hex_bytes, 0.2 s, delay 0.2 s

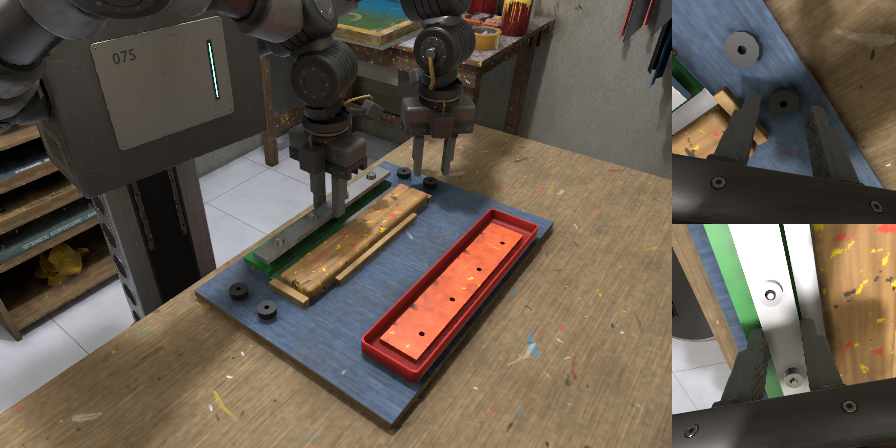R -19 450 667, 0 100 0, 78 0 -63, 27. L 158 453 781, 0 100 0, 100 0 5, 38. Camera 507, -1 59 81, 100 2 0

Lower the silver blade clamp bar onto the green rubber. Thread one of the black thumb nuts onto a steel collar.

804800841800800800FFF800800800800800800A81
